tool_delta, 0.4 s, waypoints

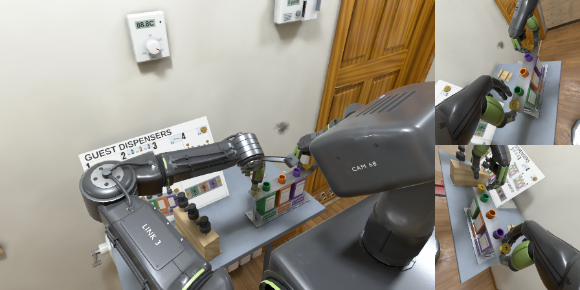R 272 584 686, -1 100 -1, -94 -1 34, 21, tips 15 26 124, 24 62 126, 6 63 126, -10 40 66, -21 39 60. L 93 559 582, 0 100 -1, -27 -1 -96, 31, tips 15 -24 124, 24 -70 125, 6 -70 125, -10 -40 66, -21 -39 60. Base. Camera 1625, -2 58 82, 100 4 0

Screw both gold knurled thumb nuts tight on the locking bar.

R502499500501501545480t504532487i497484494m499485492r500500497l500500497 L501500500500500500501t500500500i499500500m500500500r500500500l500499499 B500500500
